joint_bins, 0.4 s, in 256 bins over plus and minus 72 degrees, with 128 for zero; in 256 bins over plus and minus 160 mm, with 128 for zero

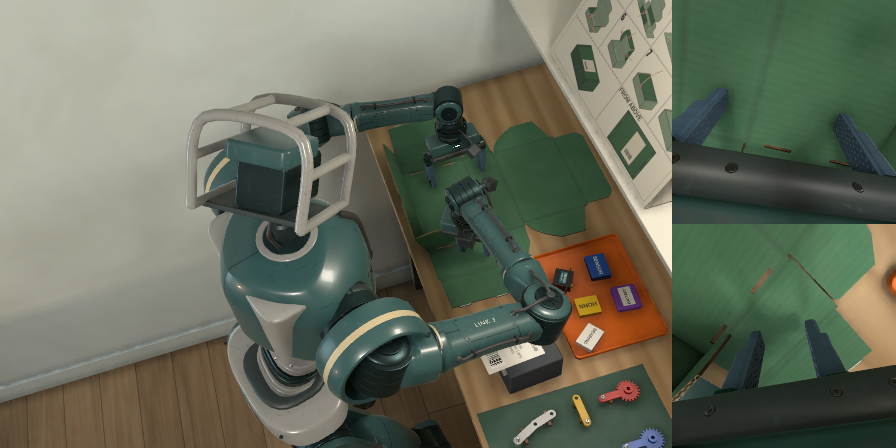R joints 70 10 -90 93 64 -85 46, 413 37 40, 11 2 -99, 61 -79 5, 42. L joints 49 38 -52 80 65 -91 -73, 508 240 16, -3 -13 -99, -97 24 0, 108. Torso joints 399. Base. Camera -161 -821 1591, 19 57 -80, 85 -50 -16

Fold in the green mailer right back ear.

126 131 133 122 122 130 161 117 128 128 128 128 128 128 128 255 128 128 128 128
